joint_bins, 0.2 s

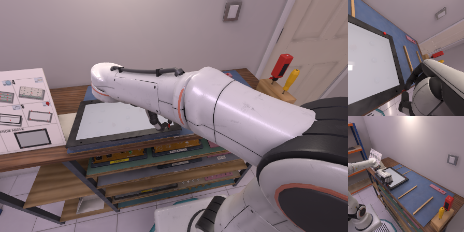R joints -36 -8 117 -75 109 52, 411 78 76, -24 -24 -94, 63 -78 4, 0, tips 25 52 155, 26 79 157, 9 63 91, -14 60 82, -31 59 74. Torso joints 320. Base. Head -11 46. Camera 19 141 538, 68 -14 -72, -20 -98 0

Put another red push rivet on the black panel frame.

129 128 128 128 127 129 0 128 128 128 128 128 128 128 128 128 128 128 128 128 128 128 128 128 128 128 128 128
